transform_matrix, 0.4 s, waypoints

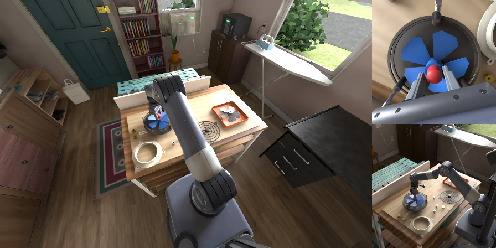R 645 86 121, 0 0 -100, -76 65 0, 41. Base. Head -22 52. Camera 12 126 796, 57 -23 -79, -37 -93 0
matrix: -0.654 -0.757 -0.001 0.645 -0.757 0.654 -0.002 0.086 0.002 0.000 -1.000 0.121; gripper: 0.041
base: 0.000 0.000 0.000
head: -0.383 0.907

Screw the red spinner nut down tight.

matrix: 0.045 -0.999 -0.001 0.646 -0.999 -0.045 -0.004 0.086 0.004 0.001 -1.000 0.121
head: -0.380 0.904
